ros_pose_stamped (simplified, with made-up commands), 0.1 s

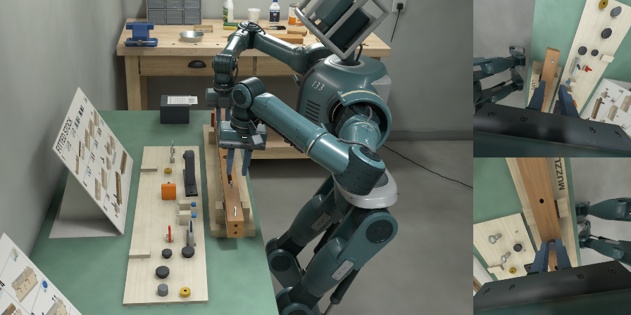R 371 -167 981, 0 -1 -100, -100 -1 1, 15. L 369 321 1081, 9 -9 -99, 100 1 9, 27. Base. Camera 489 1491 1733, -9 -88 -47, -100 8 3
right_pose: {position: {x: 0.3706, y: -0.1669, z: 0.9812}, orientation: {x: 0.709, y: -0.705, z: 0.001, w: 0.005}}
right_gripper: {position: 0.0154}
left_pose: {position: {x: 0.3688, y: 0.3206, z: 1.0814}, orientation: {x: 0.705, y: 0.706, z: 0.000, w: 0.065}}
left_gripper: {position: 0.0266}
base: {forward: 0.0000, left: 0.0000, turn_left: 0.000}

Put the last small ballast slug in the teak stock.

right_pose: {position: {x: 0.3704, y: -0.1670, z: 0.9745}, orientation: {x: 0.709, y: -0.705, z: 0.001, w: 0.005}}
right_gripper: {position: 0.0000}
base: {forward: -0.0001, left: 0.0001, turn_left: 0.000}
